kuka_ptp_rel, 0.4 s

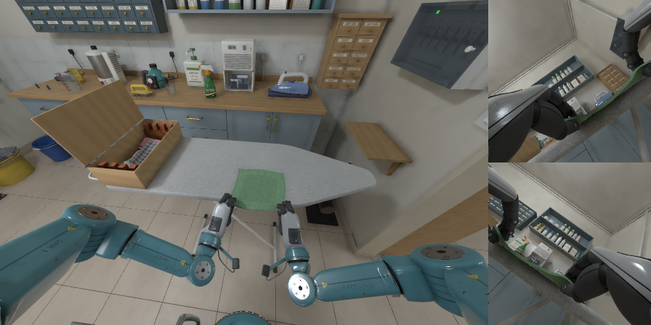R joints 54 30 -116 105 -60 -95 121, 453 -86 890, 86 15 -49, 50 -2 87, 0, tips 15 41 123, 20 55 124, 4 56 124. L joints 56 30 -117 104 -60 -91 124, 464 83 890, 85 -19 -49, -50 1 -87, 0, tips 16 -40 123, 22 -56 125, 4 -54 124. Torso joints 334. Base. Head 6 43. Camera 141 8 1395, 73 7 -68, 10 -99 0

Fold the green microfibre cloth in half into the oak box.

R: PTP_REL {A1 1.27, A2 1.14, A3 1.11, A4 3.33, A5 2.87, A6 1.01, A7 -1.94}
L: PTP_REL {A1 2.48, A2 0.99, A3 -0.33, A4 3.46, A5 3.52, A6 0.85, A7 -1.21}
